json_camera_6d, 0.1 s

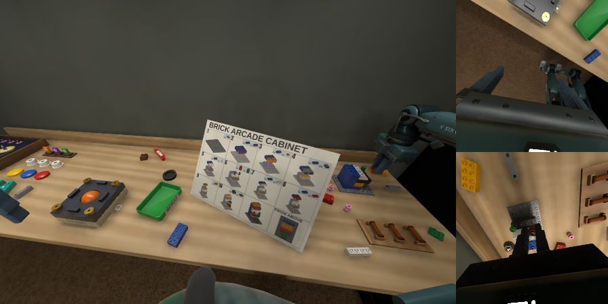R 550 63 571, 0 80 59, -15 59 -79, 14. L -435 117 269, 1 80 60, 99 -9 10, 110. Base. Camera 1356, 0 -80 -59
{"right": {"position": [0.550, 0.063, 0.571], "rotation": [0.988, 0.091, -0.124, -0.154, 0.587, -0.795], "gripper": 0.014}, "left": {"position": [-0.435, 0.117, 0.269], "rotation": [-0.137, -0.597, 0.791, 0.990, -0.090, 0.105], "gripper": 0.110}, "base": [0.000, 0.000, 0.000]}

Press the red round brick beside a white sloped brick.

{"right": {"position": [0.551, 0.065, 0.572], "rotation": [0.988, 0.091, -0.124, -0.153, 0.590, -0.793], "gripper": 0.007}, "left": {"position": [-0.435, 0.117, 0.269], "rotation": [-0.138, -0.597, 0.791, 0.990, -0.090, 0.105], "gripper": 0.110}, "base": [0.000, 0.000, 0.000]}
